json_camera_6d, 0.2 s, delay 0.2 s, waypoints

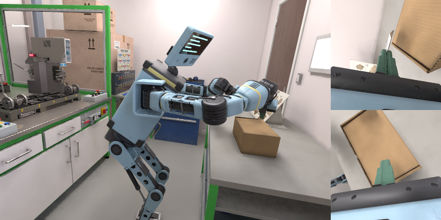R 516 33 1044, 25 64 73, 86 19 -47, 0. L 530 -46 1267, 82 57 0, -55 78 30, 0. Base. Camera 485, 6 -96 -26
{"right": {"position": [0.516, 0.033, 1.044], "rotation": [0.438, -0.747, 0.500, 0.862, 0.192, -0.469], "gripper": 0.000}, "left": {"position": [0.530, -0.046, 1.267], "rotation": [-0.174, 0.247, -0.953, -0.548, 0.780, 0.302], "gripper": 0.000}, "base": [0.000, 0.000, 0.000]}

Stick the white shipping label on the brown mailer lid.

{"right": {"position": [0.556, 0.039, 1.059], "rotation": [0.438, -0.748, 0.499, 0.861, 0.190, -0.471], "gripper": 0.000}, "left": {"position": [0.514, -0.029, 1.194], "rotation": [-0.207, 0.246, -0.947, -0.539, 0.779, 0.320], "gripper": 0.000}, "base": [0.000, 0.000, 0.000]}
